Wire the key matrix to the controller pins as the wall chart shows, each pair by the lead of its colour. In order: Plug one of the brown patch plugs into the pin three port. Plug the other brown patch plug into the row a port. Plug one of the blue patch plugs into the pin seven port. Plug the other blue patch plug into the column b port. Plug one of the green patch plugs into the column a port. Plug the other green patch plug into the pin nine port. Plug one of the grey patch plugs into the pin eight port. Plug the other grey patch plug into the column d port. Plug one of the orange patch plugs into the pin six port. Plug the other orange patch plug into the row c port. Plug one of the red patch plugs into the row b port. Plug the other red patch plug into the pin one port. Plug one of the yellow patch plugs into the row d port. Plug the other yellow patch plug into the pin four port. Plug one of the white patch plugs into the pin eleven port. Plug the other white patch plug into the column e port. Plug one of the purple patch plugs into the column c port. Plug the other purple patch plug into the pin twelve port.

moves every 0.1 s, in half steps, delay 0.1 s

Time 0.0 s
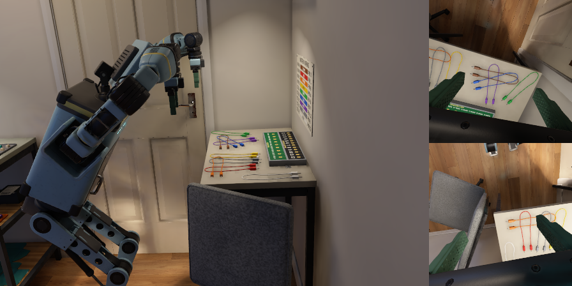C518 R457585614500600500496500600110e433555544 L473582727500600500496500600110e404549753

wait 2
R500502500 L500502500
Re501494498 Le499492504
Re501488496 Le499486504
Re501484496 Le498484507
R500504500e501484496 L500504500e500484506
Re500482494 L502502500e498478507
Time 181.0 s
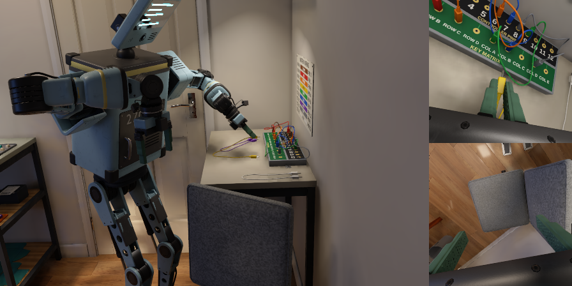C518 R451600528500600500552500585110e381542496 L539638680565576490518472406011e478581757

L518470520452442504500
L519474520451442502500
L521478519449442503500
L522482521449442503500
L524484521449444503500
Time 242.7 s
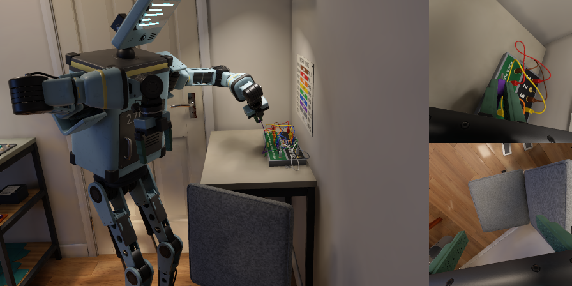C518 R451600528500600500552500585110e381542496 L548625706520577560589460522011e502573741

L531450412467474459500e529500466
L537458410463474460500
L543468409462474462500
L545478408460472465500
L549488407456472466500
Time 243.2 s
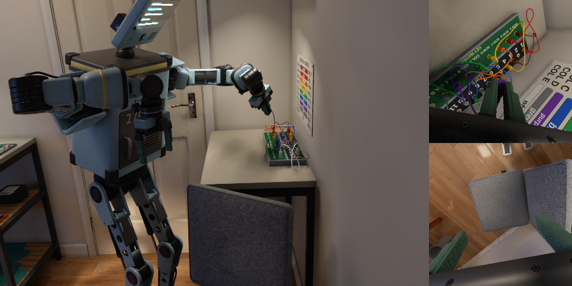C518 R451600528500600500552500586110e381541496 L557611681538583541560444557011e510574731

L551500409455474468500
L554514412453474471500
L557526415450474473500e513526464
L556542420449474476500e507530469
L554554427449476478500
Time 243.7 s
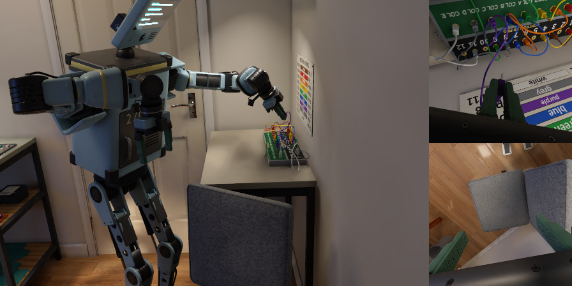C518 R451600528500600500552500586110e381542496 L572612656555582518525464590011e516581719

L547562443454478483500
L537570460462482487500
L521562478475490492500
L508554492489498497500
L500544500
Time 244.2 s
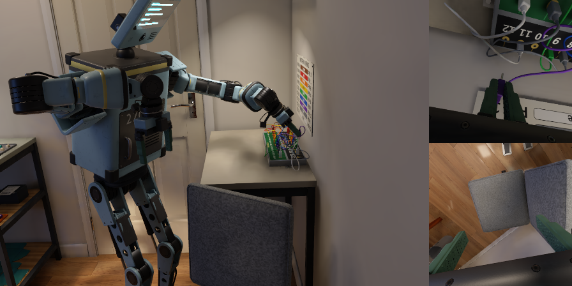C518 R452600528500600500552500586110e381541496 L583628642565576499504499600011e515591713

L496540501
L489540499
L487540497
L491536498
L496528499
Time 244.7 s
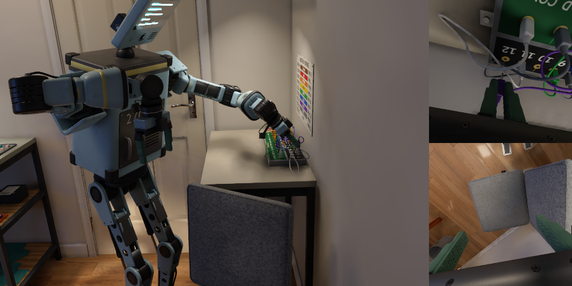C518 R451600528500600500552500586110e381541496 L582640642565576497504500600011e513596713

L498516500
hold
hold
L493502504
L485502506e499494511
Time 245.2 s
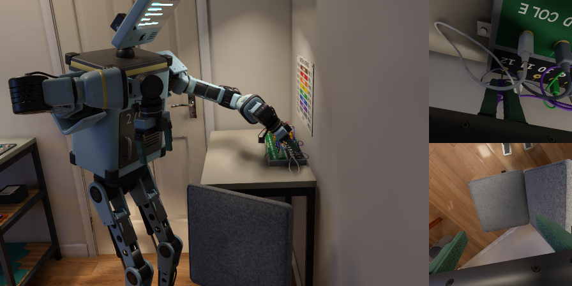C518 R451600528500600500552500585110e381541496 L581643642565576497504500600011e512597713

L487508505e498496509
L495514503e499502502
L506512500
L514506499
L517500496
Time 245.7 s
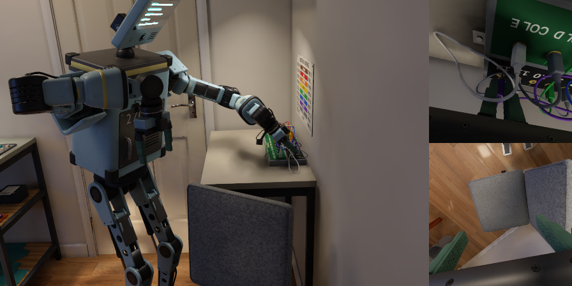C518 R451600528500600500552500586110e381542496 L579646643565576497504500600011e512597715

L516500496
hold
hold
hold
L502498501
hold
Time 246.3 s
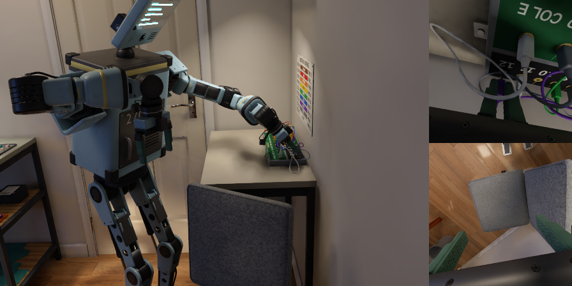C518 R451600528500600500552500586110e381541496 L582646642565576497504500600011e513598713

L502500501
L502504500
L500508500
L500510500
L500512500
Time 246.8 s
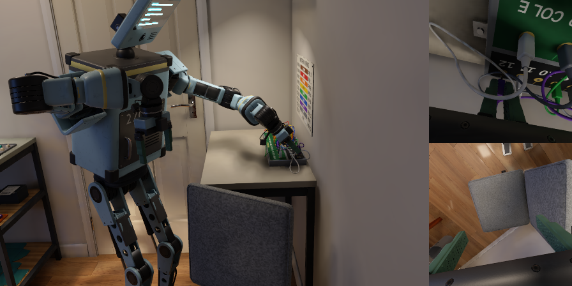C518 R451600528500600500552500585110e381541496 L583646642565576497504500600011e513598713

L500514500
hold
hold
L502500501
L500492500
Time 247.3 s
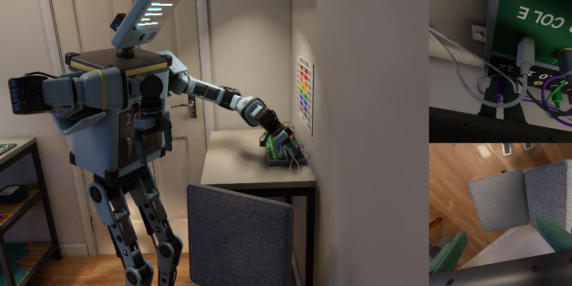C518 R451600528500600500552500585110e381541496 L582647642565576497504500600011e512598713

L500490500
L500490500
L495496495
L490502492
L487504491
